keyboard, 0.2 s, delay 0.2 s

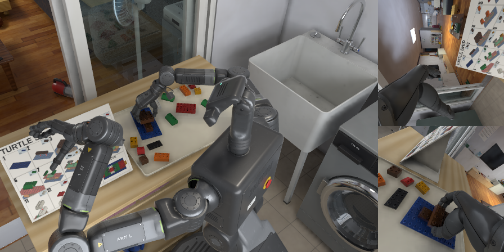R -149 1135 1157, 0 100 -2, -93 -1 -37, 59, tips 14 9 124, 24 83 126, 6 83 126, -11 43 56, -22 42 51. L -372 789 657, -71 63 -33, 52 15 -84, 96, tips 15 12 123, 21 -106 124, 4 -106 125, -13 -107 122, -28 -104 102. Base. Camera 1201, 3 72 70, 100 -4 0

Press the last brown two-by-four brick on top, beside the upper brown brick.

R> f3 w1 x15
